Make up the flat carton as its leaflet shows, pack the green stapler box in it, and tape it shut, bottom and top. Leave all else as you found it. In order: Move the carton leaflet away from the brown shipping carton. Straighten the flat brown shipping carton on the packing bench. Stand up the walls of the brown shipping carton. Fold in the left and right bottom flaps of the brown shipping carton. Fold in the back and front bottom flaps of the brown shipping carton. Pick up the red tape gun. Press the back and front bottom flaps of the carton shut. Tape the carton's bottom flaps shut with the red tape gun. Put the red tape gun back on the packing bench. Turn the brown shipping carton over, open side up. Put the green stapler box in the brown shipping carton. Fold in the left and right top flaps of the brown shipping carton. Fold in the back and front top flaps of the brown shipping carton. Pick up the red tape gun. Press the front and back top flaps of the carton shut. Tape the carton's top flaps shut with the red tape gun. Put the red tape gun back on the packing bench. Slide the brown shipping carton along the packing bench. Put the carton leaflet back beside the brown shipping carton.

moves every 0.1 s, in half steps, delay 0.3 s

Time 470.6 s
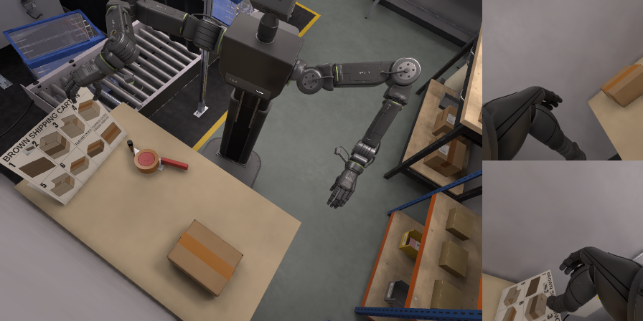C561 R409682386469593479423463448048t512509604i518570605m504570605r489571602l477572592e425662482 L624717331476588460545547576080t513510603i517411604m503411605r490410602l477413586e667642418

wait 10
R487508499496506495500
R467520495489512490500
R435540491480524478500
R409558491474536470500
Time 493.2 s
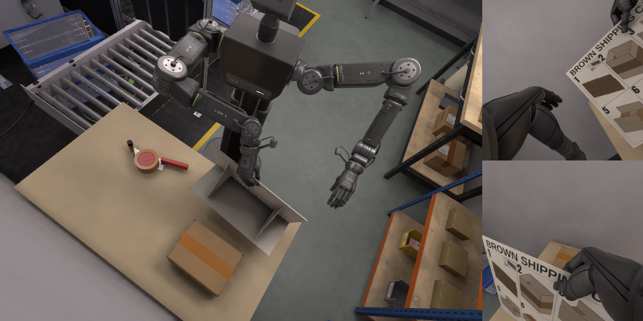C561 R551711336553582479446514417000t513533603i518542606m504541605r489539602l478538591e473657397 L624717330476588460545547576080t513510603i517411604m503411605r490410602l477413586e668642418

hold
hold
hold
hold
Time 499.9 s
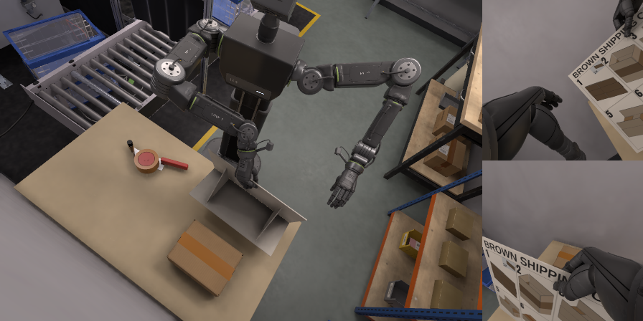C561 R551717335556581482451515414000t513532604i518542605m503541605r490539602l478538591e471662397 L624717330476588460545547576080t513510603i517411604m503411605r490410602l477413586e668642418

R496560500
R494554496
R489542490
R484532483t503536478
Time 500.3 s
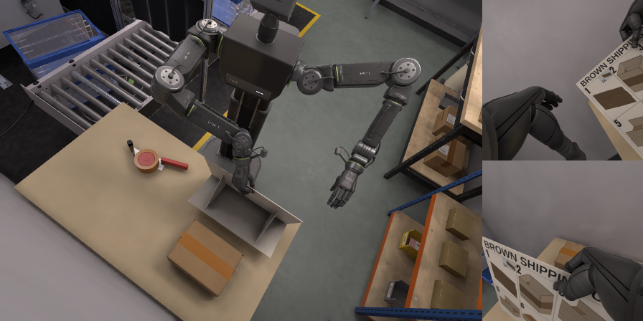C561 R550728335557580483454514413000t513532604i518542605m503541605r490539602l478538591e471669396 L624717330476588460545547576080t513510603i517411604m503411605r490410602l477413586e667642419

R480524478e506514498
R478518475e506510498
R478516475e506510498
R478516475e507508497
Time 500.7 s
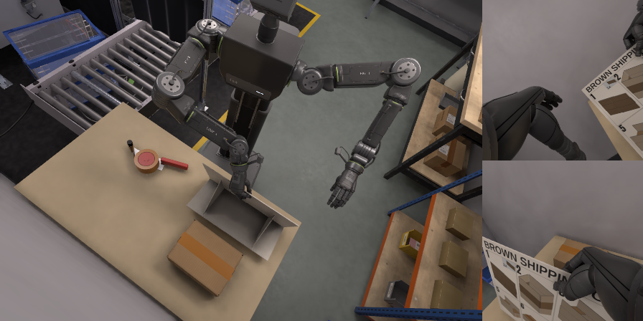C561 R548734332557580483454514412000t513532604i518542605m503541605r490539602l478538591e471673396 L624717330476588460545547576080t513510603i517411604m503411605r490410602l477413586e667642418

R481518476
R482518477
R486516482
R490514487t501528485i497479489l499498499
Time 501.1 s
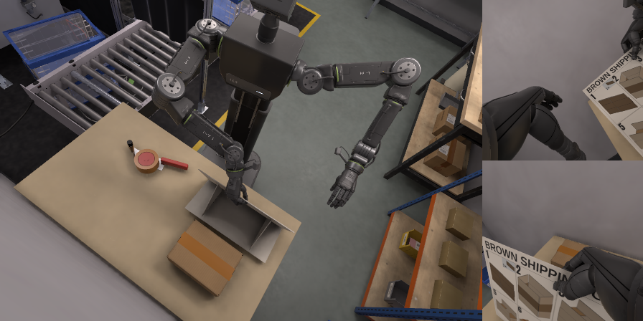C561 R545736327557580483454514412000t514533604i518543606m503541605r490539602l478538591e471674396 L624717331476588460545547576080t513510603i517411604m503411605r490410602l477413586e668642418

Rt500510496i499492497m501498499r500499500l500499500
Rt500499500i501500500m500501500r500501500l500501500
Rt500499500i500501500m500502500r500502500
Rt499499500i500501500m499502500r500503500l499503500
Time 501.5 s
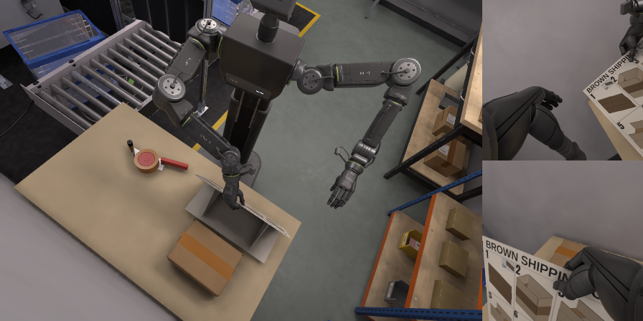C561 R543739324557580483454514413000t514533604i518544606m503541605r490539602l478538590e472676396 L624717330476588460545547576080t513510603i517411604m503411605r490410602l477413586e668642418

Rt499498500i499501500m500503500r500503500l499503500
Rt499495500i500506499m500507500r500508500l499507501
Rt499489500i500513498m500513500r500512500l499516501
Rt499485500i499517496m500514500r500515500l499520501
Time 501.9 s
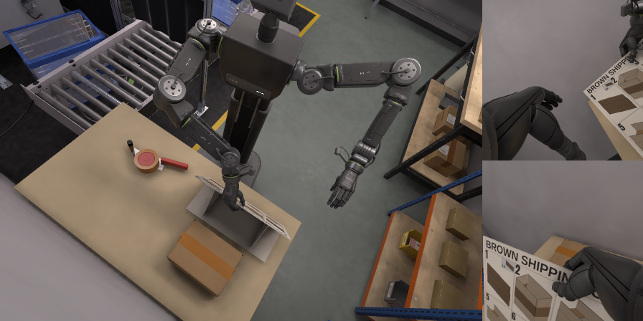C561 R543739324557580483454514413002t514530604i519547607m502544605r490541602l478540591e472676396 L624717330476588460545547576080t513510603i517411604m503411605r490410602l477413586e668642418

Rt499483501i499523496m501515501r500516500l500518501
Rt499486501i499515500m501515501r500517500l499516500
Rt500493500i500507502r500513500l500512500
Ri500499503l501507499
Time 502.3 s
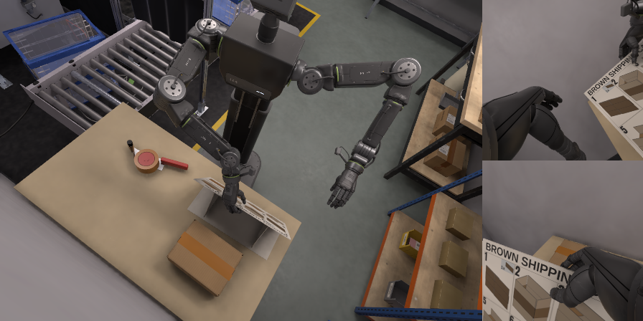C561 R543739324557580482454514412033t513516604i518564603m503559605r490557602l476560592e472676396 L624717331476588460545547576080t513510603i517411604m503411605r490410602l477413586e668642418

Ri500498501
Ri500498500l500501500
hold
hold
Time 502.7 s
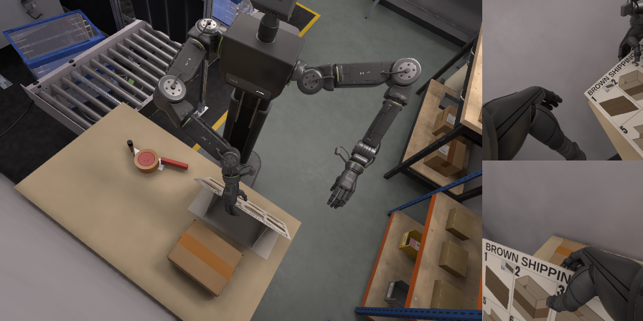C561 R543739324557580482454514412048t513509604i518570605m503569606r490570602l477572592e472676396 L624717331476588460545547576080t513510603i517411604m503411605r490410602l477413586e668642418

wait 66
R499488503
R499474503
R499450503
R496430506t500498500i500502500m500503499r500503500l500502500e491456504
R487418510500502500500t500492500i500508500m500508499r500508500l501504499e485442506
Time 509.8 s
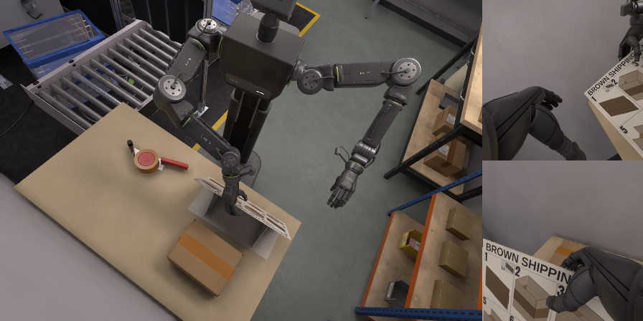C561 R543738324557580482454514412048t513509604i518569605m503569606r490570602l477572592e472675396 L624717330476588460545547576080t513510603i517411604m503411605r490410602l477413586e668642418

R474418520500504500500t500487500i500513500m500513500r500513500l501508497
R448428536500508500500t500483499i500515500m500516500r500516500l500511495
R424440552500512500500m500513500r500511500l499511495
R402454566502516499500i500507499r500507500l499508496e414466554
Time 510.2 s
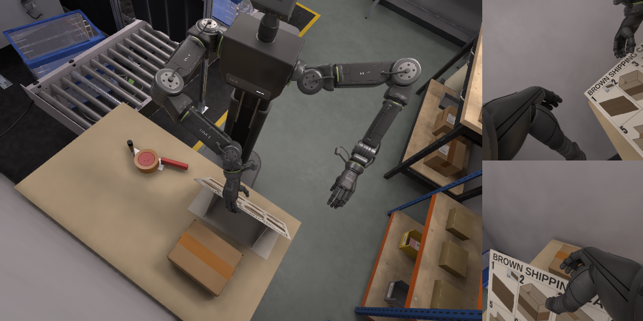C561 R542726325557580482453514413062t513503605i518577605m503577605r490577602l477576591e469667397 L624717330476588460545547576080t513510603i517411604m503411605r490410602l477413586e668642418

R391462575502520499500t500497499e408466565
R384468580502520499500e405470578
R381470584500520500500e405474589
R379470583500520500500e412478594
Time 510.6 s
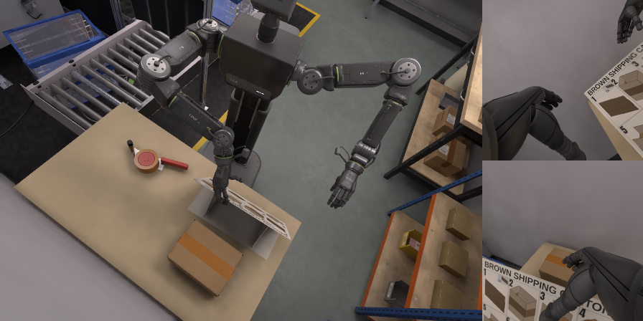C561 R528718333555580477446514417081t513490603i518588605m503589605r490589602l476588586e456661405 L624717331476588460545547576080t513510603i517411604m503411605r490410602l477413586e668642418

R379472583502520499500e417484601
R384472580502520499500e425486604
R393474574502520499500e437488601
R413480561501516502500
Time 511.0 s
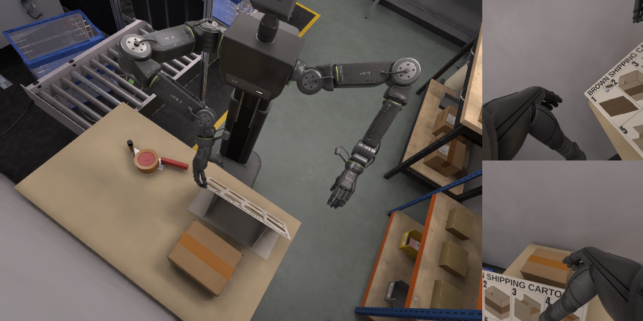C561 R509713345553580471437514424081t513489603i518588605m503590605r490590602l476588585e441657419 L624717331476588460545547576080t513510603i517411604m503411605r490410602l477413586e668642418

R435486545501512502500
R460492528
hold
hold
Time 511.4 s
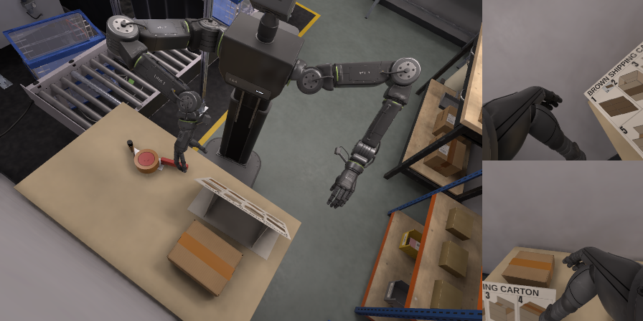C561 R494710355550580466430514430081t513489603i518588605m503590605r490590602l476588585e432656434 L624717331476588460545547576080t513510603i517411604m503411605r490410602l477413586e668642418

hold
hold
hold
hold
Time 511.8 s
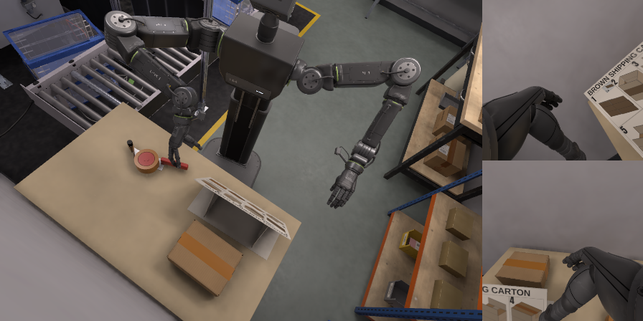C561 R491709356549580466429514431081t513489603i518588605m503590605r490590602l476588585e431656437 L624717330476588460545547576080t513510603i517411604m503411605r490410602l477413586e668642418

hold
hold
hold
hold
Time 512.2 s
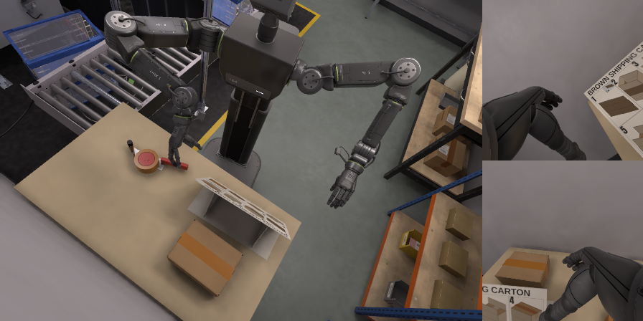C561 R491709356549580466429514431081t513489603i518588605m503590605r490590602l476588585e431656437 L624717331476588460545547576080t513510603i517411604m503411605r490410602l477413586e668642418

hold
hold
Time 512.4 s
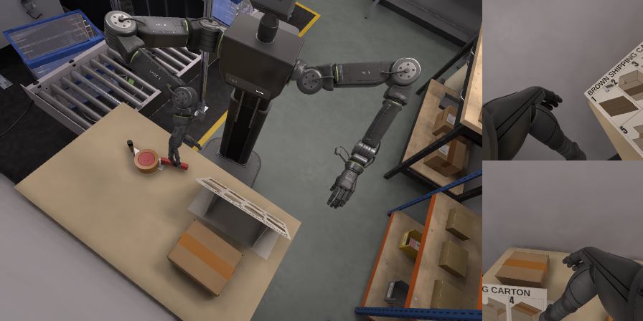C561 R491709356549580466429514431081t513489603i518588605m503590605r490590602l476588585e431656437 L624717331476588460545547576080t513510603i517411604m503411605r490410602l477413586e668642418

hold
hold
hold
hold
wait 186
done
